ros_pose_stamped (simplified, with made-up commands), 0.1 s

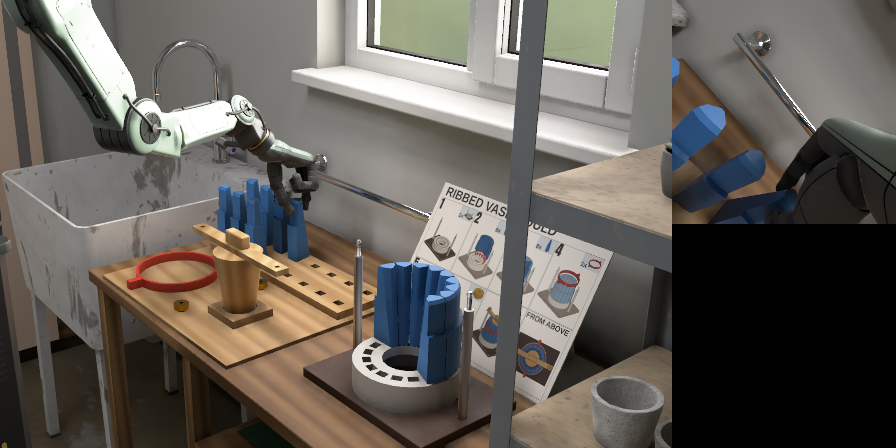R 751 22 156, -1 -26 -97, 97 -24 6, 9, tips 19 35 148, 21 74 150, 8 52 85, -13 49 75. Camera -701 -1155 814, 75 56 -35, 59 -80 0
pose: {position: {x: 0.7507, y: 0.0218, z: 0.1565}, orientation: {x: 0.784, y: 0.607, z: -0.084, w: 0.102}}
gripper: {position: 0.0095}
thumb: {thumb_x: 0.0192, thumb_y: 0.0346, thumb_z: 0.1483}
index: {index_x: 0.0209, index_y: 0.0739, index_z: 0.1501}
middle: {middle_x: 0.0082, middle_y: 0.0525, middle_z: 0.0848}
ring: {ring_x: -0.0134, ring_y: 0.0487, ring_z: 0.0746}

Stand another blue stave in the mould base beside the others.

pose: {position: {x: 0.7504, y: 0.0219, z: 0.1564}, orientation: {x: 0.784, y: 0.607, z: -0.084, w: 0.102}}
gripper: {position: 0.0000}
thumb: {thumb_x: 0.0213, thumb_y: 0.0547, thumb_z: 0.1424}
index: {index_x: 0.0238, index_y: 0.0544, index_z: 0.1432}
middle: {middle_x: 0.0082, middle_y: 0.0524, middle_z: 0.0808}
ring: {ring_x: -0.0134, ring_y: 0.0492, ring_z: 0.0716}
